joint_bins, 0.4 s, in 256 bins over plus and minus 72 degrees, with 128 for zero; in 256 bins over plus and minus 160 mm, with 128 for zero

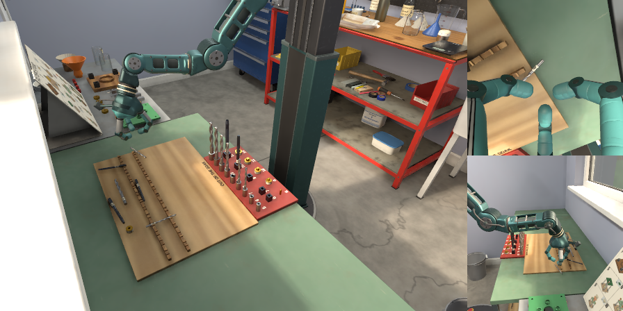R joints 2 31 66 22 -71 136, 592 6 74, -5 -9 -99, -77 -63 10, 27, tips 0 -25 137, 17 10 137, -18 10 137. Torso joints 711. Base. Camera 667 969 657, -35 -72 -60, -91 42 1

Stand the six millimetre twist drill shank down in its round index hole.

128 124 130 125 142 147 35 128 130 128 128 128 128 129 127 128 128 128 128 128
